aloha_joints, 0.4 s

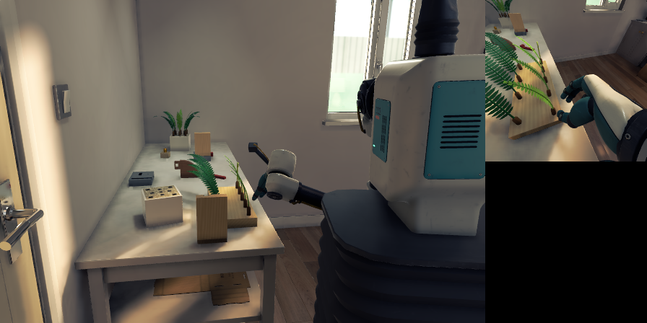R joints -12 13 126 -38 -100 117, 320 -414 877, 50 -25 -83, -38 -92 5, 25, tips 15 27 124, 23 67 125, 6 67 125, -10 40 66, -22 39 60. Torso joints 330. Base. Camera 282 627 1269, 8 -96 -26, -100 -9 1
[-0.205, 0.233, 2.204, -0.660, -1.742, 2.044, 0.26, 0.015, 0.027, 0.124, 0.023, 0.067, 0.125, 0.006, 0.067, 0.125, -0.010, 0.040, 0.066, -0.022, 0.039, 0.060, 0.330, 0.000, 0.000, 0.000]

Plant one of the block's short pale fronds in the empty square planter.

[-0.205, 0.219, 2.147, -0.663, -1.718, 2.128, 0.26, 0.015, 0.027, 0.124, 0.023, 0.067, 0.125, 0.006, 0.067, 0.125, -0.010, 0.040, 0.067, -0.021, 0.039, 0.060, 0.330, 0.000, 0.000, 0.000]
